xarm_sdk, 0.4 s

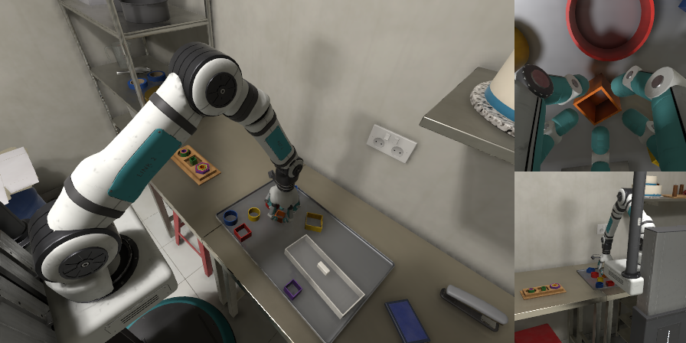R 594 -20 840, 0 0 -100, 34 -94 0, 44, tips 0 -30 147, 28 -9 146, 17 24 146, -17 24 146, -28 -9 146. Base. Camera 140 -377 1595, 49 54 -69, 76 -65 3
arm.set_servo_cartesian([594.3, -20.1, 840.0, -180.0, 0.0, 20.1])
arm.set_gripper_position(234)
arm.move_thumb(0.0, -29.8, 146.7)
arm.move_index(27.9, -9.0, 146.4)
arm.move_middle(17.4, 24.2, 146.4)
arm.move_ring(-17.3, 24.3, 146.5)
arm.move_little(-28.0, -9.2, 146.5)
base.move(0.0, 0.0, 0.0)

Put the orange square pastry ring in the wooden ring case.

arm.set_servo_cartesian([594.4, -20.4, 834.5, -180.0, 0.0, 20.1])
arm.set_gripper_position(227)
arm.move_thumb(0.0, -27.9, 146.7)
arm.move_index(26.6, -8.6, 146.5)
arm.move_middle(16.4, 22.8, 146.4)
arm.move_ring(-16.4, 22.8, 146.5)
arm.move_little(-26.7, -8.8, 146.5)
